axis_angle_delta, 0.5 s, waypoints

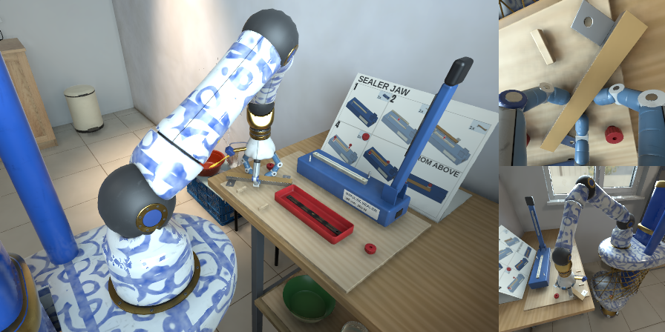R 481 231 772, -1 0 -100, 76 65 0, 33, tips 0 -25 133, 21 12 133, -21 12 133. Base. Camera -44 -425 1355, 50 68 -54, 80 -60 -1

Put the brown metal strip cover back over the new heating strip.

position: 0.0 0.0 0.9; gripper: 1.6; thumb: 0.0 0.3 -0.2; index: -0.3 -0.2 -0.2; middle: 0.3 -0.2 -0.2
